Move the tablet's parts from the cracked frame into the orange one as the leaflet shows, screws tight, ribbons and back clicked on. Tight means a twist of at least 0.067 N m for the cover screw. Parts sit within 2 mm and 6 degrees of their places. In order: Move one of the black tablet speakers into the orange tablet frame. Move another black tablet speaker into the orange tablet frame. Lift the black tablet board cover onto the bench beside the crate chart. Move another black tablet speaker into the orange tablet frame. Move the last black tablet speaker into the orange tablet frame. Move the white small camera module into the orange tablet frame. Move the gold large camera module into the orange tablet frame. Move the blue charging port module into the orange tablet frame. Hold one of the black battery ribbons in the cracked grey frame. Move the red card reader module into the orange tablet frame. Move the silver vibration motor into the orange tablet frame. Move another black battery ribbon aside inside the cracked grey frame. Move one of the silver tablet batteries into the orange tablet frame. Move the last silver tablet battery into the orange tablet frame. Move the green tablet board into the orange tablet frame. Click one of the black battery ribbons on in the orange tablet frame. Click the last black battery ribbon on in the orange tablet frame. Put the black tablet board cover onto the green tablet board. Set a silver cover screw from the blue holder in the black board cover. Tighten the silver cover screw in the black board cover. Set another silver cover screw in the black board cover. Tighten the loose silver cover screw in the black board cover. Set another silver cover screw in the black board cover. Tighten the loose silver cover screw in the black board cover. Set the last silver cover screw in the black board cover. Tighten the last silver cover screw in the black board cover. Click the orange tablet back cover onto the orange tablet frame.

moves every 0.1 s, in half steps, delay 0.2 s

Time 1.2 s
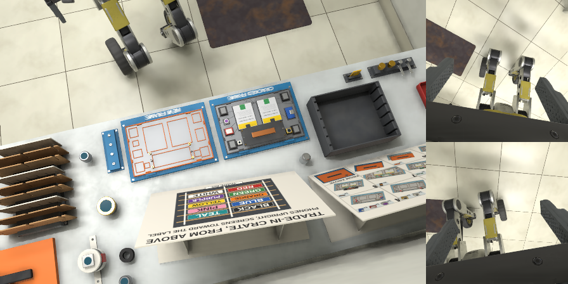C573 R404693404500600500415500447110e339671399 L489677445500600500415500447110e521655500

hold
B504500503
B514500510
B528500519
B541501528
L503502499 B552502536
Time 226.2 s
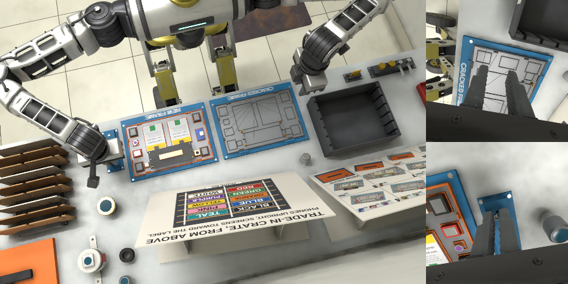C573 R417741310500600500403500476008e357690350 L551721358500600500524500403025e599677410

R532482497
R542492494
R554500491
R566502490e543486453
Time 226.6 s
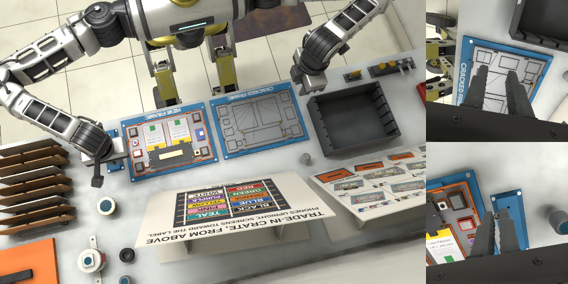C573 R423737309499600500403499476008e361688345 L551721358500600500524500403025e599677410

R569502491
R567500492
R554502496
R543502497499500497500
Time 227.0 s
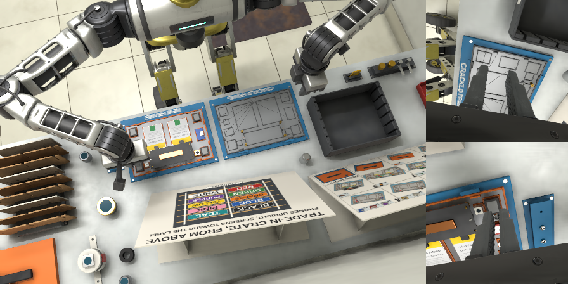C573 R438737308499600500403499476008e371686335 L551721358500600500524500403025e599677410

R529502498
R519502497
R512502499
R506502501
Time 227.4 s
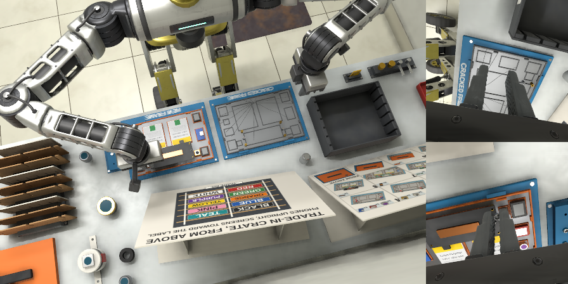C573 R445737307500600500403500476008e376686331 L551721358500600500524500403025e599677410

hold
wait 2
R500502500
R500504500
R500506500
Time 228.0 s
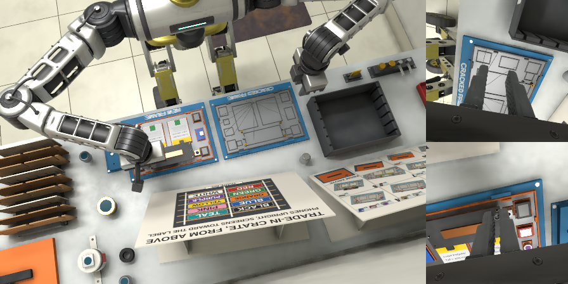C573 R445738307500600500403500476008e377686330 L551721358500600500524500403025e599677410

R499506502
R499506502
R499506502
R500506500
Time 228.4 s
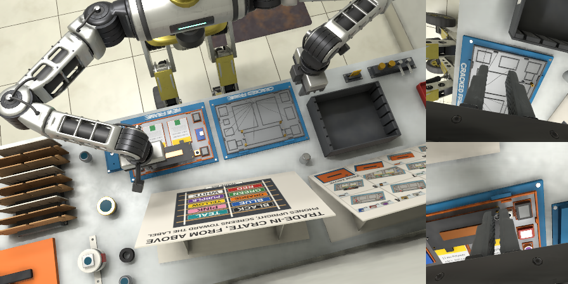C573 R445739307500600500403500476008e377686330 L551721358500600500524500403025e599677410

R500506500
R500506500
R500504500
hold
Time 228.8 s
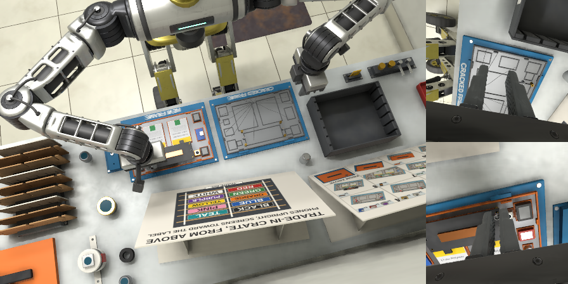C573 R445740307500600500403500476008e377687330 L551721358500600500524500403025e599677410

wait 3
R501500498
hold
R500502500
hold
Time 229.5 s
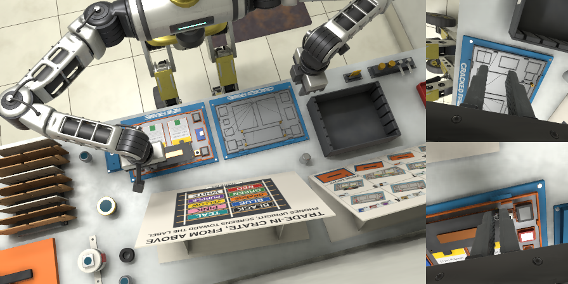C573 R445741307500600500403500476008e377687330 L551721358500600500524500403025e599677410

R500502500
R500502500
hold
R500504500
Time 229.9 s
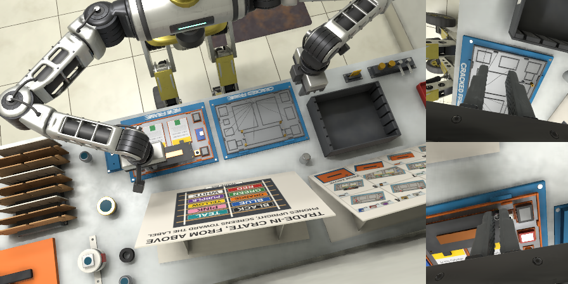C573 R445741307500600500403500476008e377687330 L551721358500600500524500403025e599677410

hold
R500500500
hold
hold
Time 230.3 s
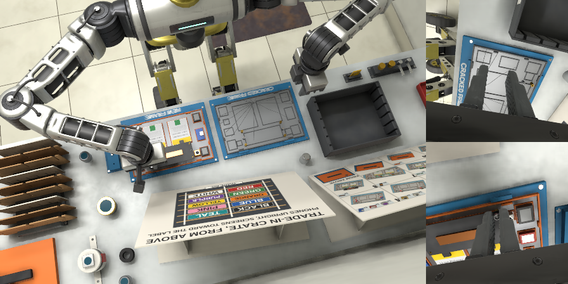C573 R445741307500600500403500476008e377687330 L551721358500600500524500403025e599677410

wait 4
R500500500500522500500
R500502500500556500500
R500504500500578500500
R500504500500584500500
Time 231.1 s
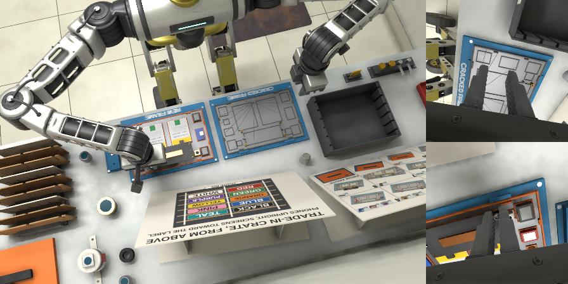C573 R445741307500600500400500495008e377687330 L551721358500600500524500403025e599677410

R500502500500584500500
R500502500500584500500
R500504500500584500500
R498504499500584500500
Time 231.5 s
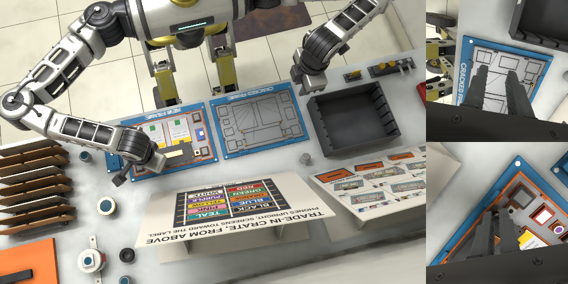C573 R445742307500600500421500561008e377688330 L551721358500600500524500403025e599677410

R498504499500584500500
R498504499500584500500
R498504499500564500500
R498504499500530500500
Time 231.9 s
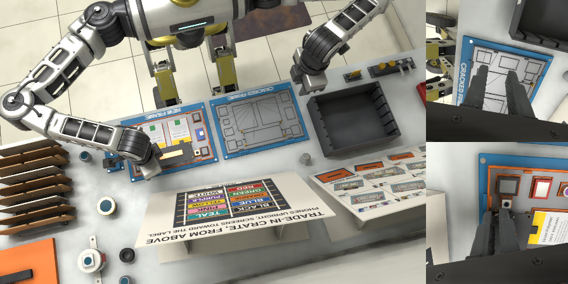C573 R445742307500600500463500593008e377688330 L551721358500600500524500403025e599677410

hold
hold
R497504501502508501500
R497502501502538501500
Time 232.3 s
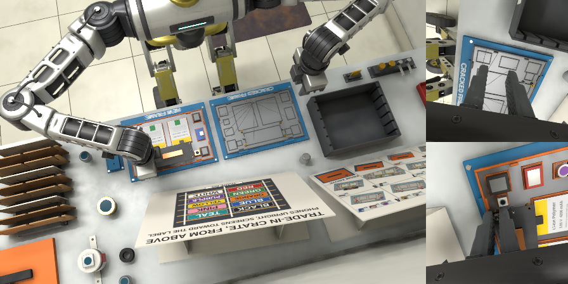C573 R445742307500600500477500597008e377689330 L551721358500600500524500403025e599677410

R497502501500568500500
R498502499500582500500
R497502501502584501500
R497502501502584501500
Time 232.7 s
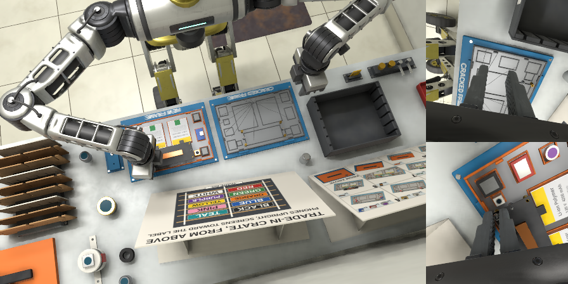C573 R445742307501600500518500598008e377689330 L551721358500600500524500403025e599677410

R497502501499584502500
R499502502499584502500
R499504502502584501500
R499504502502584501500
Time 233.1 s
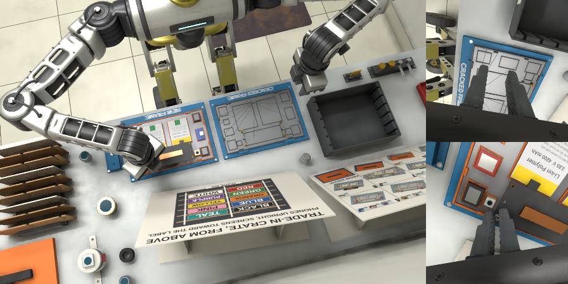C573 R445742307500600499572500569008e377689330 L551721358500600500524500403025e599677410

R499502502502584501500
R499502502500584500500
R499502502500586500500
R499502502500586500500
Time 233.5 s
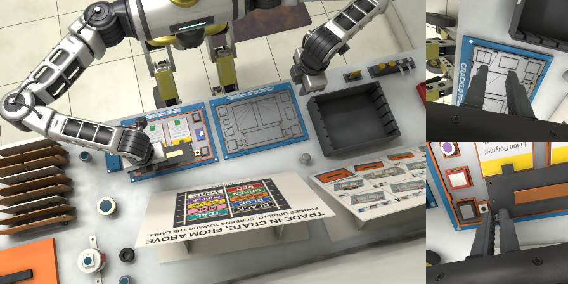C573 R445742307500600500599500514008e377689330 L551721358500600500524500403025e599677410

R499502502502584501500
R499502502502584501500
R499502502500584500500
R499502502500584500500
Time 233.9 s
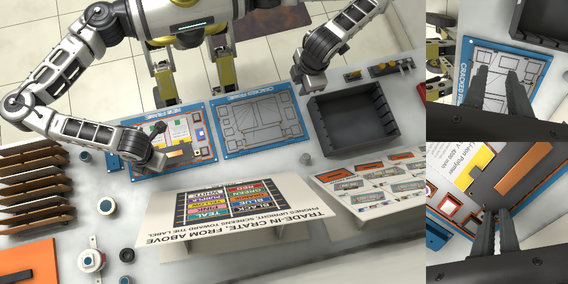C573 R445742307500600500588500452008e377690330 L551721358500600500524500403025e599677410

R499502502500584500500
R499502502503584499500
R500502500503576499500
R500502500502548501500
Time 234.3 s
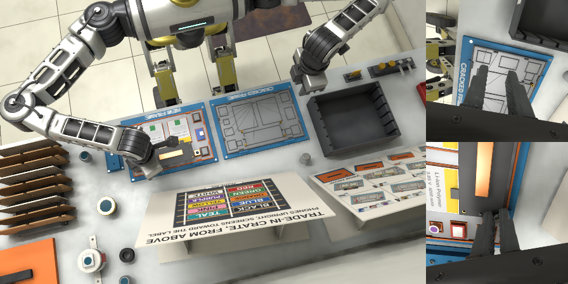C573 R445742307500600499544499410008e377690330 L551721358500600500524500403025e599677410

hold
hold
hold
hold
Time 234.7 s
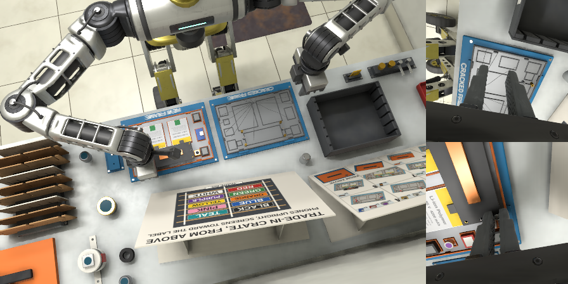C573 R445742307500600500524500403008e377690330 L551721358500600500524500403025e599677410

R500502500500498500506
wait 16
R500500500500500500515
R500500500500500500507
hold
hold
hold
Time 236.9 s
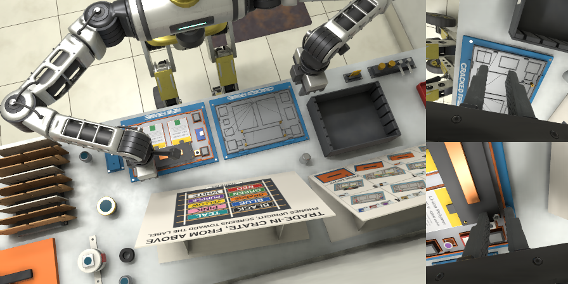C573 R445742307500600500524500403015e377690330 L551721358500600500524500403025e599677410

hold
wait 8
R500500500500494500500
R500500500500472500500
R500500500500450500500
